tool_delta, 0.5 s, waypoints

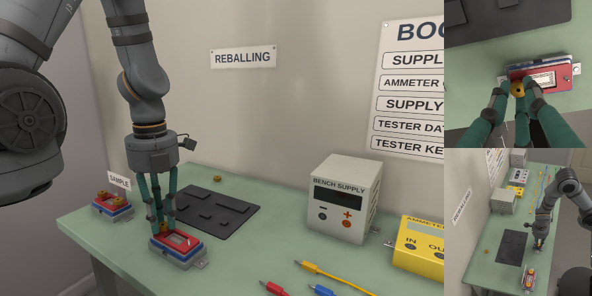R -143 329 499, 0 100 0, 100 0 -9, 24. Base. Camera 384, -1 31 95, 100 4 0

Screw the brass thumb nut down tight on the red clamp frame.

R499500499500500453510 B500500500
